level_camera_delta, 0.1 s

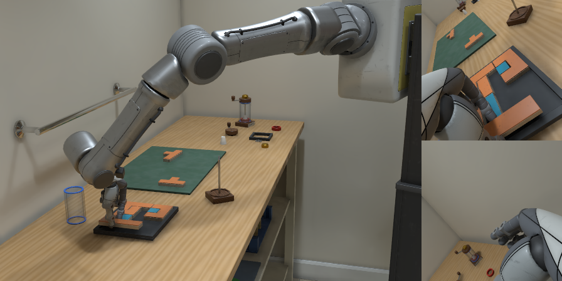R 559 197 2044, -88 47 -3, 2 10 99, 104, tips 9 -10 133, 25 112 135, 7 113 135, -11 113 131. L -249 561 1254, -1 100 -3, -27 -3 -96, 12, tips 15 -31 134, 17 -70 135, 7 -48 68, -11 -46 60. Base. Camera 600, 0 27 96, 100 1 0

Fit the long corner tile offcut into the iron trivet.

R500500500500500500500 L501498500500500500501t500501500i500500500m500501501r500501501 B500500500
